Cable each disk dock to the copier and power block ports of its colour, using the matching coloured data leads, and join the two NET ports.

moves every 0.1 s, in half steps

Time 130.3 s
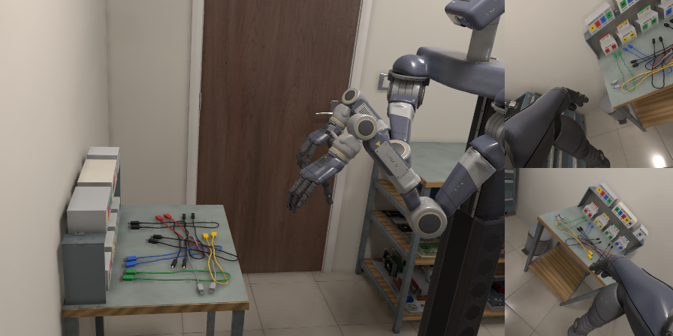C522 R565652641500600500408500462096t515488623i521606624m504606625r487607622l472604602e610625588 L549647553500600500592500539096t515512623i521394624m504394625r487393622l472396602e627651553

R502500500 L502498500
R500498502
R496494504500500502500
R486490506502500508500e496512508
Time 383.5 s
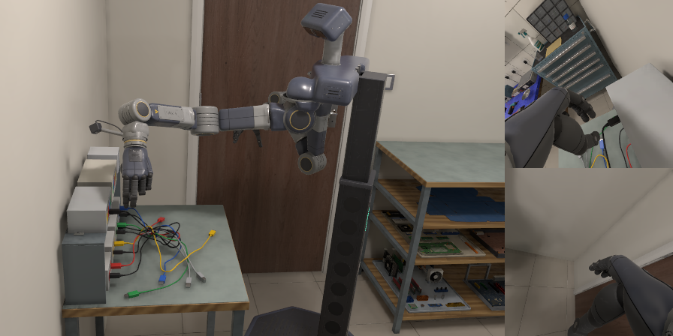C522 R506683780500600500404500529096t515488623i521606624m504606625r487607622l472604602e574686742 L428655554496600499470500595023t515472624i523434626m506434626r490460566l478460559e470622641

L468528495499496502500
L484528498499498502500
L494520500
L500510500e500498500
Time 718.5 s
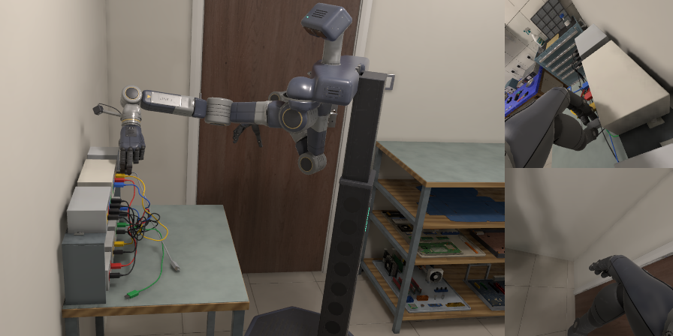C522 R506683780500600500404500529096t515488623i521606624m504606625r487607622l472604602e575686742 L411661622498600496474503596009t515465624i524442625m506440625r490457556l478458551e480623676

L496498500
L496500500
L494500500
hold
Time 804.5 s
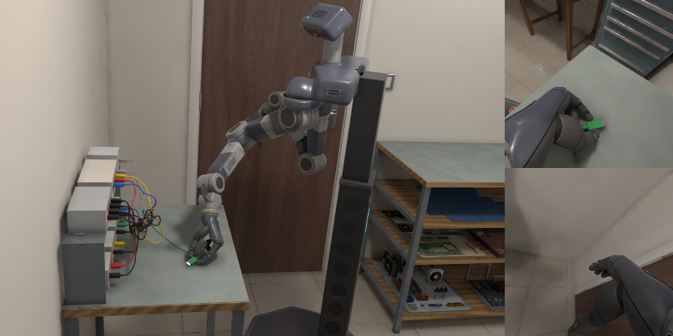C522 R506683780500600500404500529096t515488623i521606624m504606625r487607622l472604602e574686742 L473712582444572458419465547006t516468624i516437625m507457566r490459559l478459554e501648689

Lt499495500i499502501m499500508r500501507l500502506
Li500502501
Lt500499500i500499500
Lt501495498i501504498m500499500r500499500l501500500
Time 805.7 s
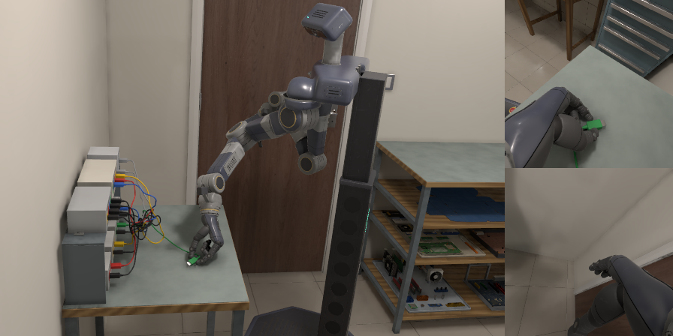C522 R506683780500600500404500529096t515488623i521606624m504606625r487607622l472604602e574686742 L473712582445572458419466547004t515466624i515438625m506457569r490459561l479459555e501648689

L497502503489500479500
L494502504483500472500
L492502504481500470500
L492502504481500470500
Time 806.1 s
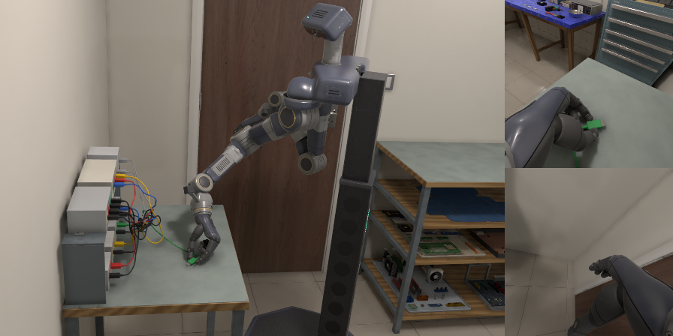C522 R506683780500600500404500529096t515488623i521606624m504606625r487607622l472604602e574686742 L472713582461576448414490550004t515466624i515438625m506457569r490459561l479459555e505652689

L495502502481500470500
L497502501488500481500
L500504500500500500500
L503506499506500507500
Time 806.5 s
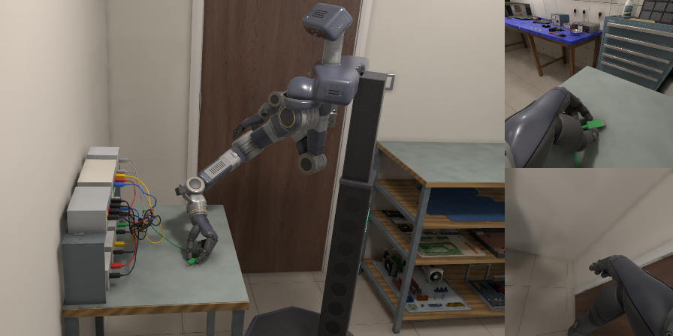C522 R507683780500600500404500529096t515488623i521606624m504606625r487607622l472604602e574686742 L471713583468576444414501550003t516465624i515437625m506457569r490459561l479459555e507656687

hold
hold
L500492500t499495499i501506499
L501478503t500489497i502512497m500500499
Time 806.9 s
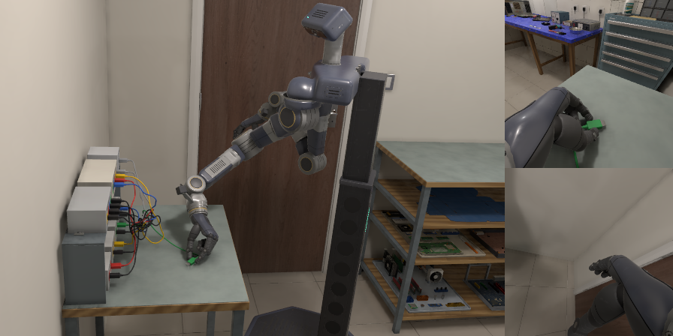C522 R506683780500600500404500529096t515488623i521606624m504606625r487607622l472604602e574686742 L471712583468577444414501550004t515466624i515438625m506457569r490459561l479459555e506655688

L498462506t500487496i502514496m500500497r500499498l500500498
L497448509t501490497i501510497r500500497
L493434512500506500500m500500497r500499497
L489426513500514500500m500499497r500499497l500499498
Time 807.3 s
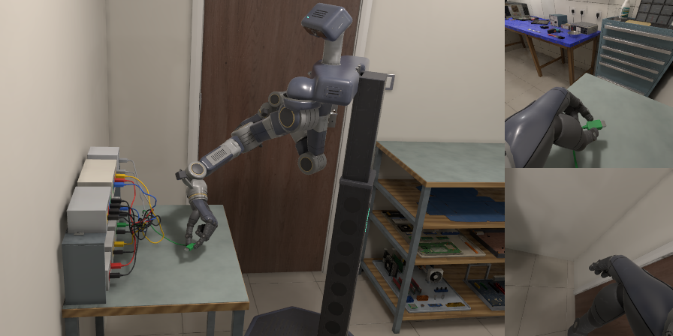C522 R506683780500600500404500529096t515488623i521606624m504606625r487607622l472604602e574686742 L470699585466577446415500553003t515466624i515438625m506456565r490458558l478459553e506649692

L484422513500522500500
L481424512502526501500e509464529
L476424513502526501500
L472426511500526500500
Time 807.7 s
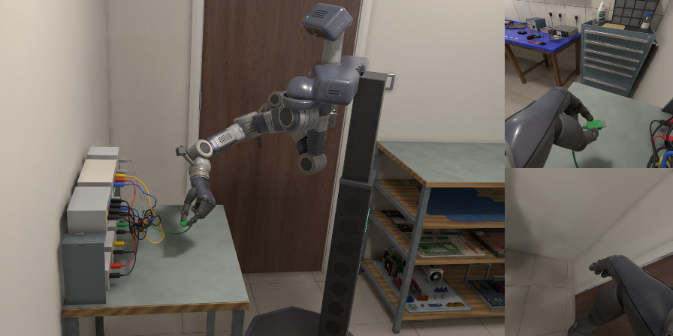C522 R507683780500600500404500529096t515488623i521606624m504606625r487607622l472604602e574686742 L464682589456577454427499569004t515466624i515438625m506455563r490457556l478458552e506640698

L469426510501526498500
L467428509501526498500
L465428508500526500500
L462430510500528500500
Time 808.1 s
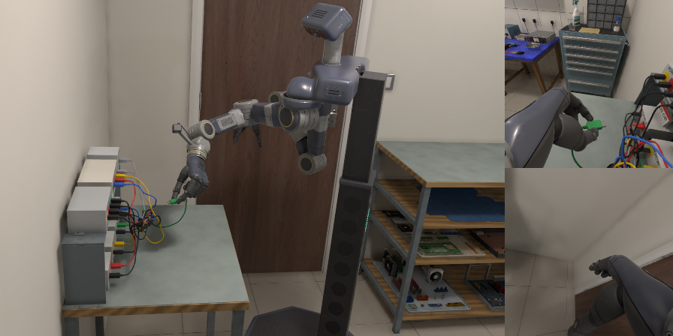C522 R506683780500600500404500529096t515488623i521606624m504606625r487607622l472604602e574686742 L456666592449578465443500582004t515466624i515438625m506455563r490457556l478458552e504629701

L455436507500528500500
L445446503500526500500
L433468497501526498500
L424490491500526500500e462480471
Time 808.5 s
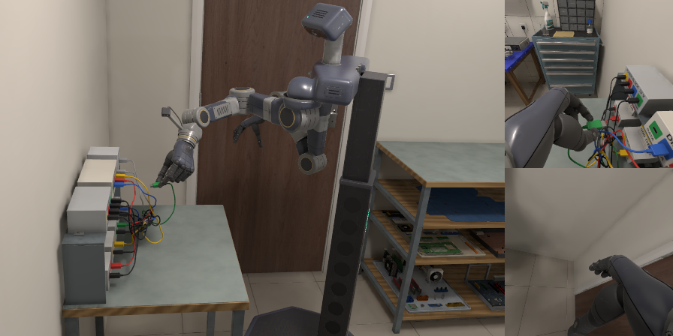C522 R507683780500600500404500529096t515488623i521606624m504606625r487607622l472604602e574686742 L442657593444579476461500592004t515466624i515438625m506455563r490457556l478458552e499617699

L424506487500522500500t502489497i502511497m500499499r499499499l500500499
L426514488500518500500t502486496i502513496
L436518489t502484495i503515495
L448516491t502482494i503517494
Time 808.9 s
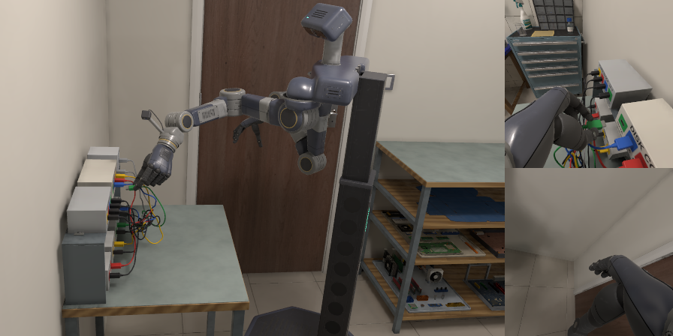C522 R506683780500600500404500529096t515488623i521606624m504606625r487607622l472604602e574687742 L426660590442579482471500596003t515465624i516438625m506455563r490457556l478458551e491618692

L462512494t501485495i502515495
L474510497t501491497i501510497
L488506498
hold
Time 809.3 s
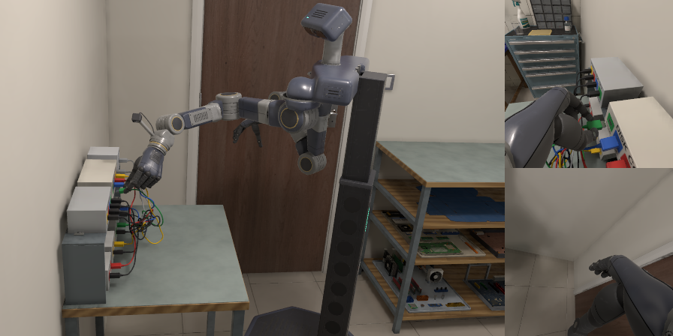C522 R506683780500600500404500529096t515488623i521606624m504606625r487607622l472604602e574687742 L420662590442579482471500596004t515466624i516438625m506455562r490457556l478458551e488621689

Lt502490497
hold
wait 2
L502498501
hold
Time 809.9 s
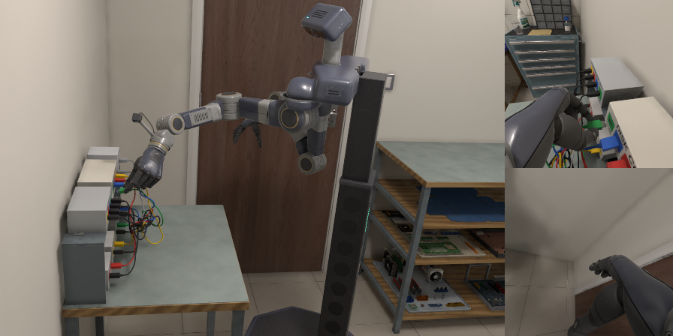C522 R506683780500600500404500529096t515488623i521606624m504606625r487607622l472604602e574687742 L420662590441579482471500596004t515466624i516438625m506455562r490457556l478458551e488621689

hold
hold
L496498499497504508500
L491498497497506514500t502491497i501509497
L493500495498504512500i501508497
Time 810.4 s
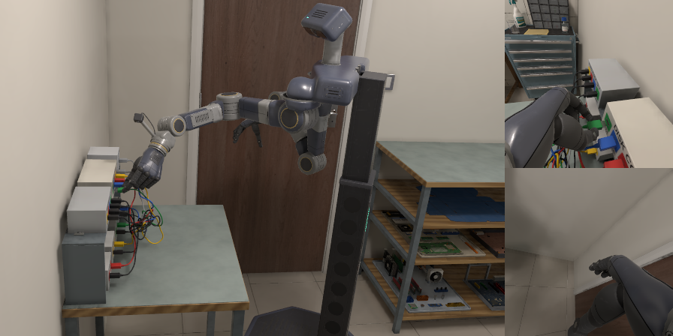C522 R506683780500600500404500529096t515488623i521606624m504606625r487607622l472604602e574687742 L419662590437576483473500596004t515466624i516438625m506455562r490457556l478458551e488621689

L495498496
L496498499t501491498i501508498
L496498499t501492498
L496500499t502490497i501510497
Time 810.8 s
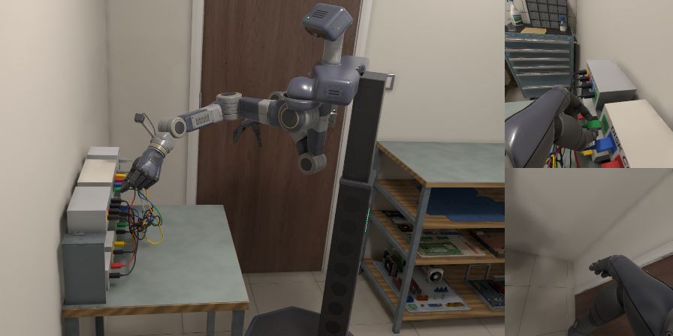C522 R507683780500600500404500529096t515488623i521606624m504606625r487607622l472604602e574687742 L418661589435574482473500596004t514465624i516438625m506455562r490457556l478458551e488621689

L496502499t503489497i502512496
L494502500t503487496i502514495
Lt504485495i503515495
L494500500t504483494i503517494
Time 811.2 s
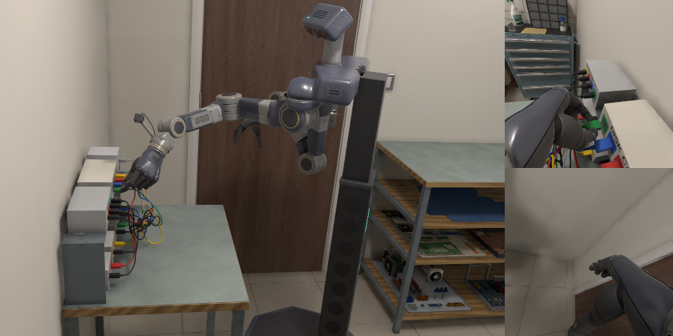C522 R507683780500600500404500529096t515488623i521606624m504606625r487607622l472604602e574687742 L418661589435574482473500596003t514465624i515438625m506455562r490457556l478458551e488621689

Lt505482494
hold
hold
Lt505483494
hold
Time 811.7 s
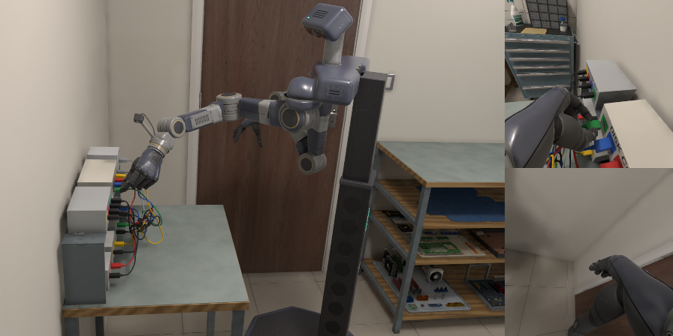C522 R507683780500600500404500529096t515488623i521606624m504606625r487607622l472604602e574687742 L418661589436574482473500596003t514465624i516438625m506455562r490457556l478458551e488621688

L498500499
L504500500
L508500501
L513500500
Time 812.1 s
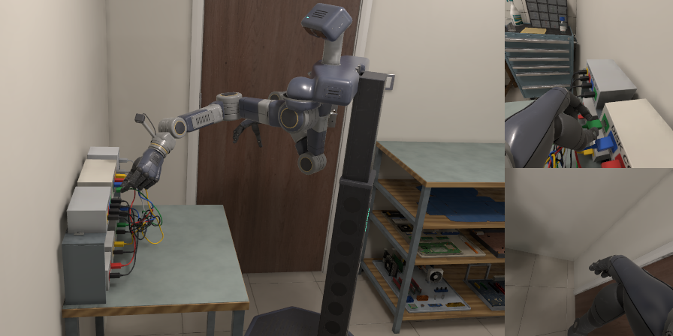C522 R506683780500600500404500529096t515488623i521606624m504606625r487607622l472604602e574687742 L418662590435574483474500596003t516465624i516439625m506455562r490457556l478458551e488621689

Lt502489497i501511497
L508498501500500500500t501493498i500507498
Li501508498
hold
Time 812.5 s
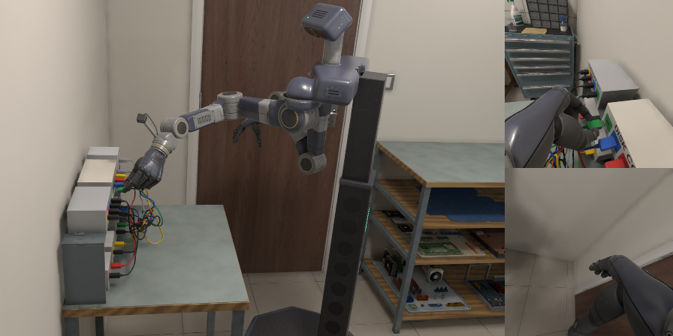C522 R507683780500600500404500529096t515488623i521606624m504606625r487607622l472604602e574687742 L420661590435574482474500596004t516466624i515438625m506455562r490457556l478458551e489620690

hold
L499498497500502500500
L494496498500506500500
L494498498500506500500
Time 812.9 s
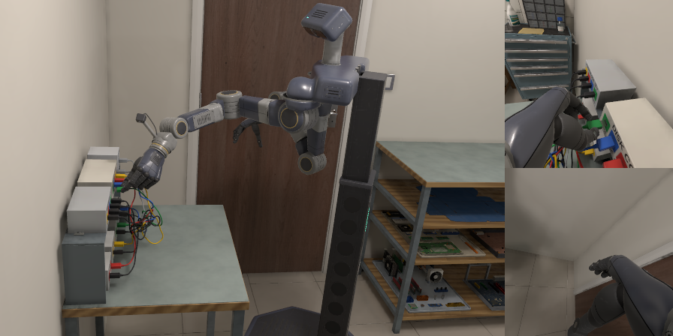C522 R506683780500600500404500529096t515488623i521606624m504606625r487607622l472604602e574687742 L418661590435574484476500597004t516465624i515438625m506455562r490457556l478458551e488619689

L496498499
L496498499
L496498499t501492498
L496500499t502490497i502511496
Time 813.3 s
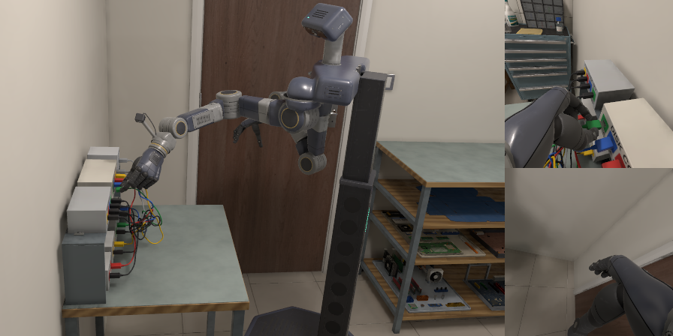C522 R507683780500600500404500529096t515488623i521606624m504606625r487607622l472604602e574687742 L418661589435574484477500597004t515465624i515438625m506455562r490457556l478458551e488619689

L496502500t502488497i502513496
L496502500t502486496i502514495
L493502502t503485495i503516495
Lt504483494i503518494
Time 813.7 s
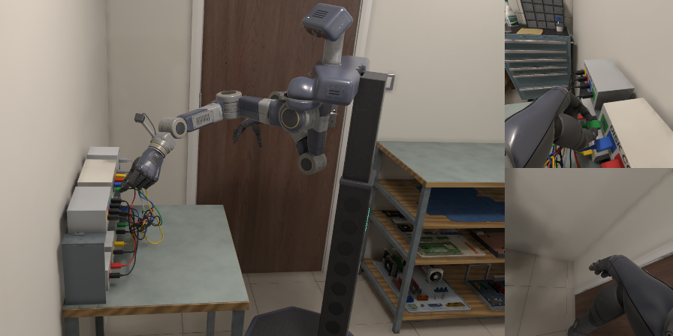C522 R507683780500600500404500529096t515488623i521606624m504606625r487607622l472604602e574687742 L418661589435574484476500597003t514465624i516438625m506455562r490457556l478458551e488620689

L494502500
hold
hold
hold
hold
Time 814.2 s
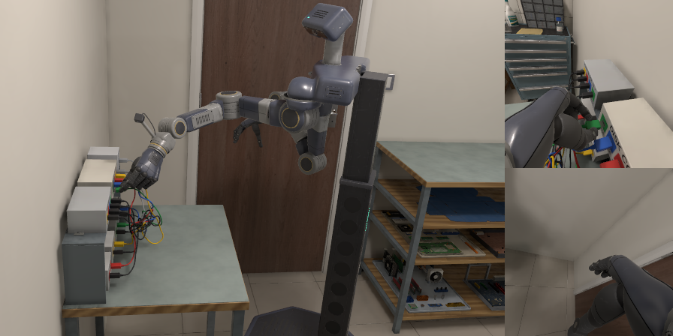C522 R507683780500600500404500529096t515488623i521606624m504606625r487607622l472604602e574687742 L418661589435575484476500597003t515464624i515438625m506455562r490457556l478458551e488620688

L500500500
L506500500
L510500502
L513498500t503486495i503515495
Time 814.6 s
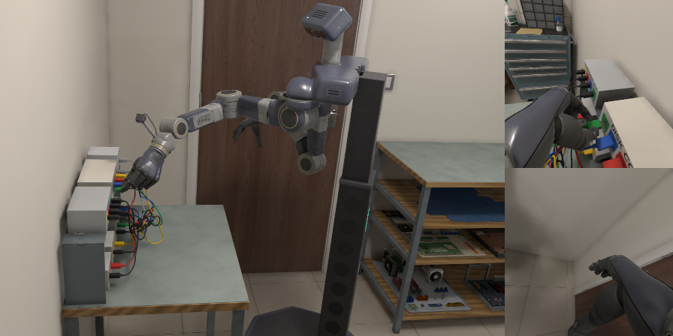C522 R506683780500600500404500529096t515488623i521606624m504606625r487607622l472604602e574687742 L418661590435574485477500597003t516465624i515438625m506455562r490457556l478458551e488619689

L511498500t501491497i501510497
Lt500493498i501508498
hold
hold
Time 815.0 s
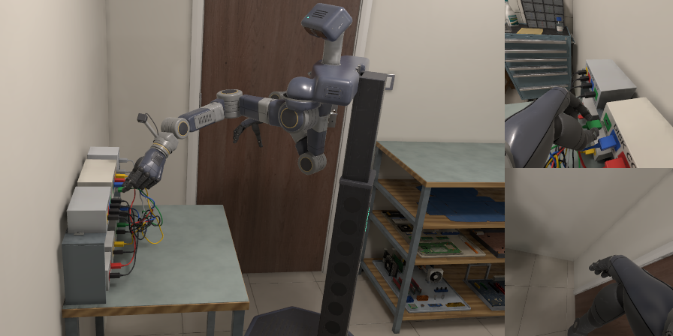C522 R507683780500600500404500529096t515488623i521606624m504606625r487607622l472604602e574687742 L419661590435574485477500597004t516466624i515438625m506455562r490457556l478458551e489619690

L496502499500494500500
L492504497500488500500
L494502498500490500500
L496500499
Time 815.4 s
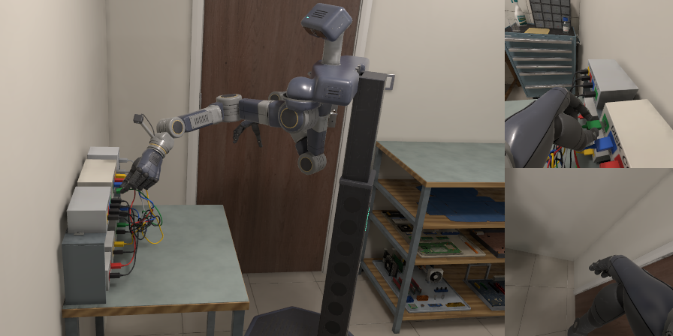C522 R506683780500600500404500529096t515488623i521606624m504606625r487607622l472604602e574687742 L418662589436574480471500596004t515466624i515438625m506455562r490457556l478458551e489622689

L496498499
L496500499t502491498i501509497
L496502499t503490497i502511496
L496502500t503488496i502513495
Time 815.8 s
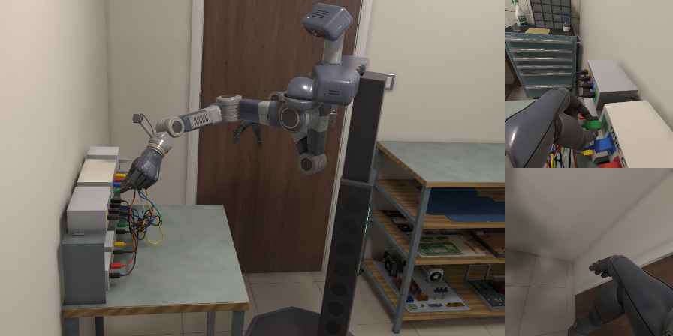C522 R507683780500600500404500529096t515488623i521606624m504606625r487607622l472604602e574687742 L418662589436574480470500596004t514465624i515438625m506455562r490457556l478458551e488623688

L494502500t504486495i503515495
L491500501t504484495i503516495
Lt504483494i503518494
hold
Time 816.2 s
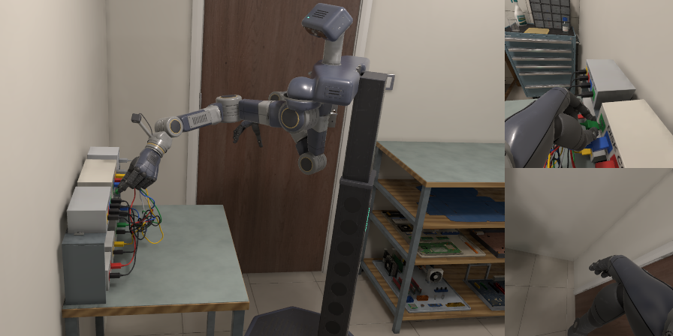C522 R507683780500600500404500529096t515488623i521606624m504606625r487607622l472604602e574687742 L416662589436574480471500596003t515465624i516438625m506455562r490457556l478458551e488623688

Lt503489497i501513496
Lt503494498i501508497
Lt502493498
Li501508498
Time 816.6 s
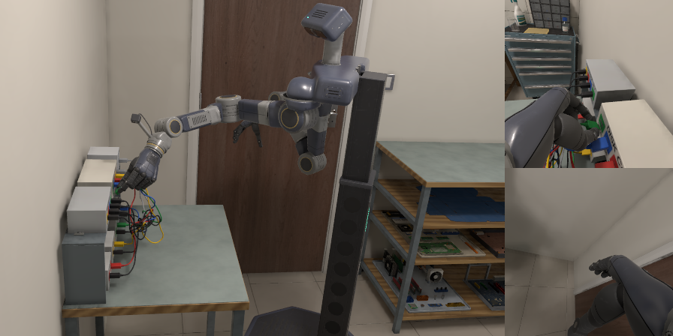C522 R507683780500600500404500529096t515488623i521606624m504606625r487607622l472604602e574687742 L416662589436574481471500596004t516466624i515438625m506455562r490457556l478458551e488623688

hold
L507500498
L511500500
L516500502
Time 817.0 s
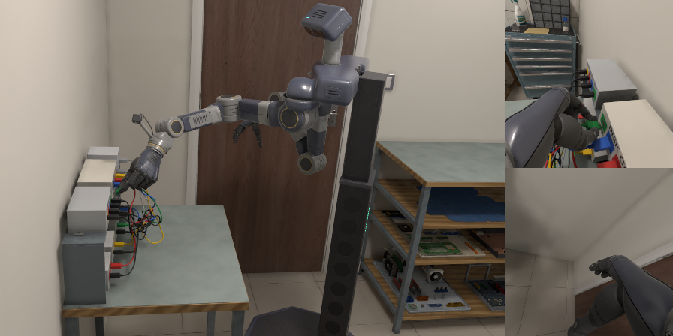C522 R506683780500600500404500529096t515488623i521606624m504606625r487607622l472604602e574687742 L417662589436574481471500596004t516466624i515438625m506455562r490457556l478458551e488623689

L517500500
L511498500
hold
hold
